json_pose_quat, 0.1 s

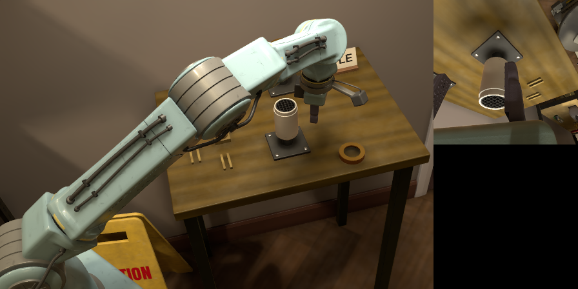R 671 -166 137, -2 4 -100, -93 -37 0, 70. Camera -33 -602 922, 48 51 -71, 63 -77 -13
{"arm": {"position": [0.671, -0.166, 0.137], "rotation": [0.012, -0.828, 0.560, 0.020], "gripper": 0.070}}

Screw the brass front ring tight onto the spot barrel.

{"arm": {"position": [0.683, -0.210, 0.109], "rotation": [0.006, -0.847, 0.532, 0.015], "gripper": 0.072}}
